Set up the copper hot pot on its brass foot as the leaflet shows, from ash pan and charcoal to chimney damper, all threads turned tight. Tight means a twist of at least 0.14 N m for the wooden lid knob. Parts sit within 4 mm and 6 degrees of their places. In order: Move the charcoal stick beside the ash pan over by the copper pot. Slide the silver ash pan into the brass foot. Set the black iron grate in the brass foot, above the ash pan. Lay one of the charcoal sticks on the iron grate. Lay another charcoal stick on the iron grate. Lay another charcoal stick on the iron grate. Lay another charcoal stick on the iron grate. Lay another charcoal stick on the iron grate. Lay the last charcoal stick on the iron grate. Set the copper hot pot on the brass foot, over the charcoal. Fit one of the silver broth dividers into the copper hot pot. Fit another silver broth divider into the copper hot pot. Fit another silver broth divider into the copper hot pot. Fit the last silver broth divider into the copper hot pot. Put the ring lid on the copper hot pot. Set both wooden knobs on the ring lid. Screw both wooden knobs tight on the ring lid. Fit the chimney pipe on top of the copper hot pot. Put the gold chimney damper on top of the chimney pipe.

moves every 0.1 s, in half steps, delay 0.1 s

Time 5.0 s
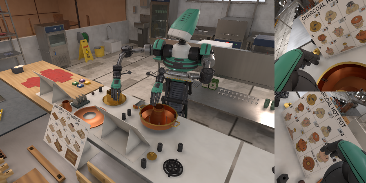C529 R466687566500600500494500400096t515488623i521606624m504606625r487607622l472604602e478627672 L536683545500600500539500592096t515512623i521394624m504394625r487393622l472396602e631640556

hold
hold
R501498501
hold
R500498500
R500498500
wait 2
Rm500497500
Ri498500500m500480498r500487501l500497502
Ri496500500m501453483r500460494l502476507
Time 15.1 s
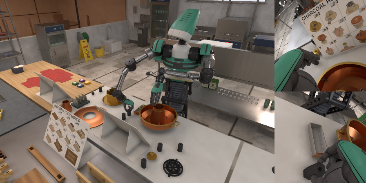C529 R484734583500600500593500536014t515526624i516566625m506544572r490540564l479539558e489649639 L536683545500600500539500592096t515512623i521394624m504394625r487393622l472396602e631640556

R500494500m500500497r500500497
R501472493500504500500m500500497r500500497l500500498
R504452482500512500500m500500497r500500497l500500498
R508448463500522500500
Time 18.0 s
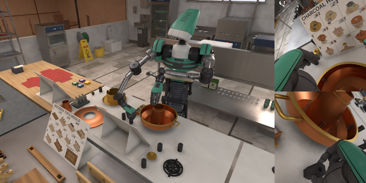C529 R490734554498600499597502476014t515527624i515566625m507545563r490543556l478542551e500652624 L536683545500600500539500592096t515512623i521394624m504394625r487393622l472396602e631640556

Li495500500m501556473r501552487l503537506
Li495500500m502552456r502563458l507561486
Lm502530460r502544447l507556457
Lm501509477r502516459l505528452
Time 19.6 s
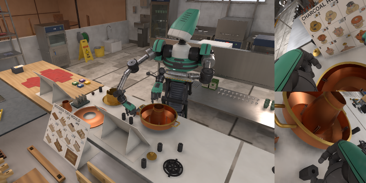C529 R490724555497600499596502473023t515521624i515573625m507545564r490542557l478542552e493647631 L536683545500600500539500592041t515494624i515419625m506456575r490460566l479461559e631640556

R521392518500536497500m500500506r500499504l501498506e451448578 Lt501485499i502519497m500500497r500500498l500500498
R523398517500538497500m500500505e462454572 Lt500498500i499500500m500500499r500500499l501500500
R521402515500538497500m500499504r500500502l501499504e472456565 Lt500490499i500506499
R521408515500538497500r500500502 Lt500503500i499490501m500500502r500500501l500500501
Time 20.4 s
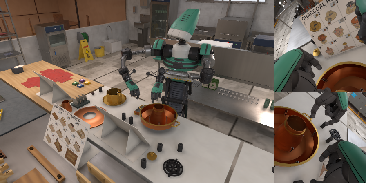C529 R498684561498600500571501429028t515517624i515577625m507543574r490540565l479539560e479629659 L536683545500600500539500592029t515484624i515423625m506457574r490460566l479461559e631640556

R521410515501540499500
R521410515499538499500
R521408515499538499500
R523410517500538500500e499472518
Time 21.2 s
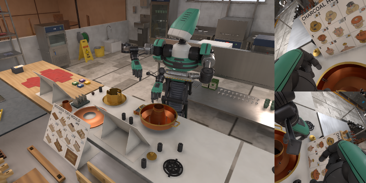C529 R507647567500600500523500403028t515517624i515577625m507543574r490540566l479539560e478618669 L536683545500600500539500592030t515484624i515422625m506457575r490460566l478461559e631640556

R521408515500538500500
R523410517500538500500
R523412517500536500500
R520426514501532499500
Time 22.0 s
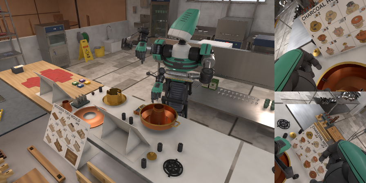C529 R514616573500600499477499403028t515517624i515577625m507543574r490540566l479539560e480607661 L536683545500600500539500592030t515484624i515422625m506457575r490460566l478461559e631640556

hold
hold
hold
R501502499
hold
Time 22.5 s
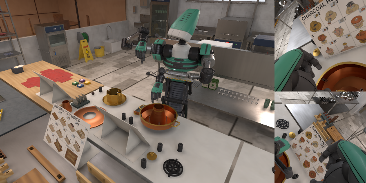C529 R514616573500600499477499403028t515517624i515577625m507543574r490540566l479539560e480607661 L536683545500600500539500592030t515484624i515422625m506457575r490460566l478461559e631640556

hold
hold
B500500499
B500499494
B500497486
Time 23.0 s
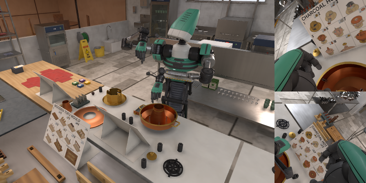C529 R514616573500600499477499403028t515517624i515577625m507543574r490540566l479539560e480607661 L536683545500600500539500592030t515484624i515422625m506457575r490460566l478461559e631640556

B499496477
B499495469
B499493461
B499491454
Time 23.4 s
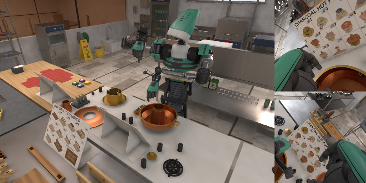C529 R508616580500600499470499405028t515517624i515577625m507543574r490540566l479539560e480607669 L527683551500600500546500589030t515484624i515422625m506457575r490460566l478461559e624640556

B498490447
B498490440
B498489434
B498487429
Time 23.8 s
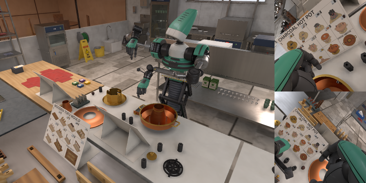C529 R494616599500600499455499410028t515517624i515577625m507543574r490540566l479539560e481607689 L509683567500600500559500580030t515484624i515422625m506457575r490460566l478461559e607640556

B497486425
B497486420
B497486417
B497485414
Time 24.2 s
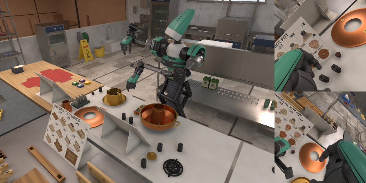C529 R481616627500600499437499422028t515517624i515577625m507543574r490540566l479539560e487607718 L489683593500600500576500565030t515484624i515422625m506457575r490460566l478461559e583640560

B497484413
R503498500 B497484412
B497484412
B497485412
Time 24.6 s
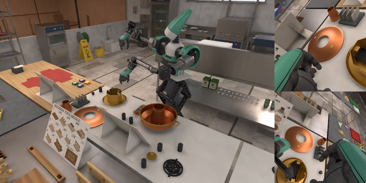C529 R474616662500600500420499440028t515517624i515577625m507543574r490540566l479539560e503607748 L473683627500600500589500545030t515484624i515422625m506457575r490460566l478461559e556640572

B497485414
B497485416
B497485420
B497487423
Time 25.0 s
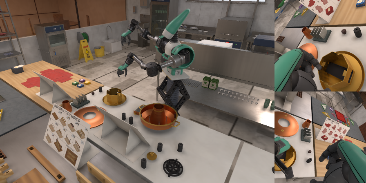C529 R477616697500600500408499462028t515517624i515577625m507543574r490540566l479539560e525607774 L467683663500600500598500522030t515484624i515422625m506457575r490460566l478461559e534640590

B498487428
B498488433
B498489439
B498491446
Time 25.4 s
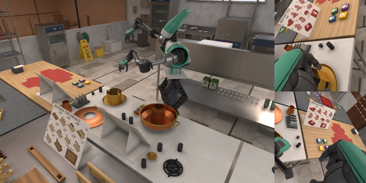C529 R484616725499600500402499481028t515517624i515577625m507543574r490540566l479539560e548607791 L468683693500600500600500502030t515484624i515422625m506457575r490460566l478461559e518640609

B499492453
B499493460
B499494467
B499495476
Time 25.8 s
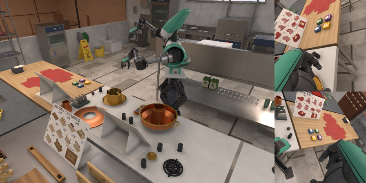C529 R493616741499600500400499494028t515517624i515577625m507543574r490540566l479539560e566607799 L472683712500600500599500489030t515484624i515422625m506457575r490460566l478461559e511640623

B500497484
hold
hold
hold
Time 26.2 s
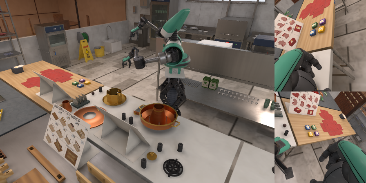C529 R495616746499600500400499498028t515517624i515577625m507543574r490540566l479539560e572607801 L474683718500600500599500485030t515484624i515422625m506457575r490460566l478461559e508640629

hold
hold
hold
R501502501 L501502501e503514500
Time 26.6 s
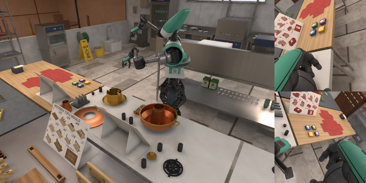C529 R495616746499600500400499498028t515517624i515577625m507543574r490540566l479539560e572607801 L474683718500600500599500485030t515484624i515422625m506457575r490460566l478461559e508640628

R499514499e484532499 L500514500e507546504
R499530499e473562499 L500532500e514582508
R497550500e472580497 L500548500e517604511
R499556501e475584497 L500556500e520608511
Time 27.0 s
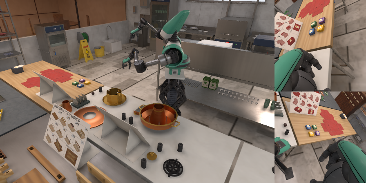C529 R495621745499600500400499498028t515517624i515577625m507543574r490540566l479539560e570613801 L474688718501600500599499485030t515484624i515422625m506457575r490460566l478461559e510649629

R499554501e476578496 L500554500e517598511
R500542500e476566496 L500542500500500500500e513580513
R501536499e479558496 L500536500e510572513
R501536499e477562495 L501536499e513576515
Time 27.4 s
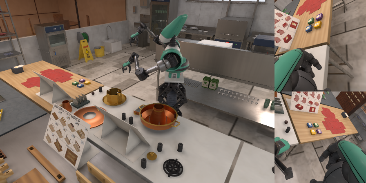C529 R495631746499600500400499498028t515517624i515577625m507543574r490540566l479539560e565629801 L473698718501600500599499485030t515484624i515422625m506457575r490460566l478461559e513669631

R501536499e473564493 L503536500e516580518
R503524500e467558490 L501524501e516576521
Re473538490 Le516550521
L500498500
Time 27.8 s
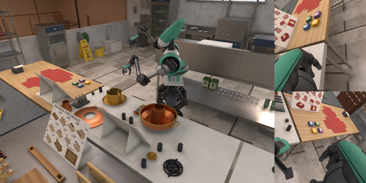C529 R495638746499600500400499498028t515517624i515577625m507543574r490540566l479539560e560642799 L474704718501600501599499485030t515484624i515422625m506457575r490460566l478461559e516684635

hold
hold
hold
L503506477499510501500
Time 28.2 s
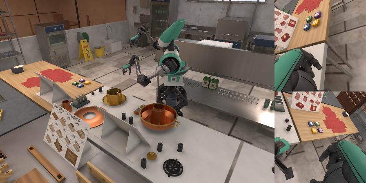C529 R495637746499600500400499498028t515517624i515577625m507543574r490540566l479539560e558644799 L474704718501600500599499485030t515484624i515422625m506457575r490460566l478461559e517687636

L508510455500520503500
L512510433501530504500
L515510422503534503500
L518512416503538503500
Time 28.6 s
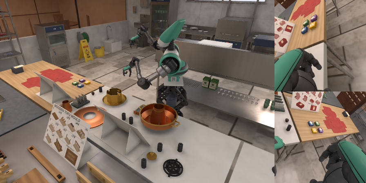C529 R495637746499600500400499498028t515517624i515577625m507543574r490540566l479539560e558644799 L475705708498600501595502470030t515484624i515422625m506457575r490460566l478461559e519690626

L518514416501538501500
L518514416501538501500
L515512416503538503500
L516512415503538503500
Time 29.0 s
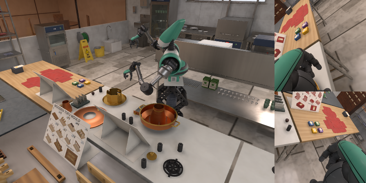C529 R495637746499600500400499498028t515517624i515577625m507543574r490540566l479539560e558644799 L479708691496600503583505445030t515484624i515422625m506457575r490460566l478461559e525692603

L516512415503538503500
L516514415503538503500
L513514415504538501500
L513512415503536500500
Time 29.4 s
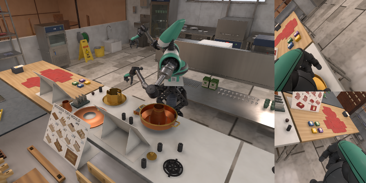C529 R495637746499600500400499498028t515517624i515577625m507543574r490540566l479539560e558644799 L483711672494600507562509422030t515484624i515422625m506457575r490460566l478461559e538683576

L513512415504536501500
L516512415504538501500
L515514414503538500500
L515514414504538499500
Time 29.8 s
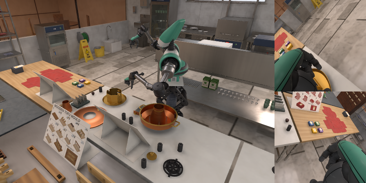C529 R495637746499600500400499498028t515517624i515577625m507543574r490540566l479539560e558644799 L486713657495599510542511410030t515484624i515422625m506457575r490460566l478461559e546673564

L512514414504536499500
L512514414504536499500
L513514415504538499500
L516514415504540499500
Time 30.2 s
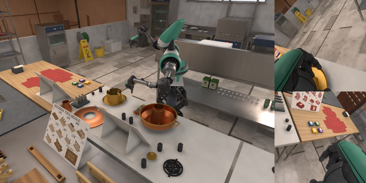C529 R495637746499600500400499498028t515517624i515577625m507543574r490540566l479539560e558644799 L489716638498599514514515402030t515484624i515422625m506457575r490460566l478461559e555658556

L516514415504538499500
L515514414504538499500
L516514415504538496500
L516514415504540496500
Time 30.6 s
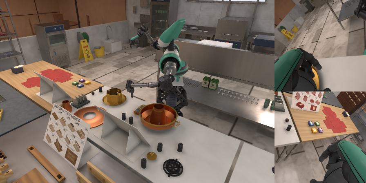C529 R495637746499600500400499498028t515517624i515577625m507543574r490540566l479539560e558644799 L492718621502598518487518402030t515484624i515422625m506457575r490460566l478461559e557653555

L516516415504540496500
L518518416504540496500
L518522416501538496500
L518532416501538496500
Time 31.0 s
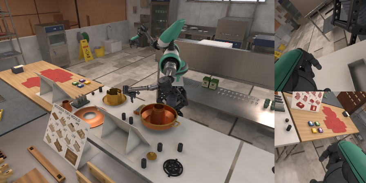C529 R495637746499600500400499498028t515517624i515577625m507543574r490540566l479539560e558644799 L495721604507598520462522410030t515484624i515422625m506457575r490460566l478461559e556657556

L516542423501536493500
L514550446500526494500
L508550472499516496500
L506534489
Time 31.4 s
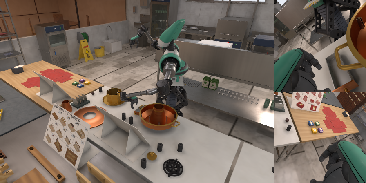C529 R495637745499600500400499498028t515517624i515577625m507543574r490540566l479539560e558644799 L498729592513597520447524419030t515484624i515422625m506457575r490460566l478461559e554664558

hold
hold
hold
L498494490497500494500
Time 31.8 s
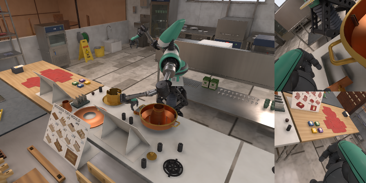C529 R495637746499600500400499498028t515517624i515577625m507543574r490540566l479539560e558644799 L498732591514597519446524420030t515484624i515422625m506457575r490460566l478461559e553667559

L498486479494500489500
L500480469489498483500
L501484465487498482500
L501500473490498485500
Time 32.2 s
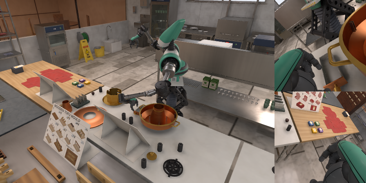C529 R495637746499600500400499498028t515517624i515577625m507543574r490540566l479539560e558644799 L498729587522597514448524418030t515484624i515422625m506457575r490460566l478461559e551668560

L501516484494500492500
hold
L501506499499500499500
hold
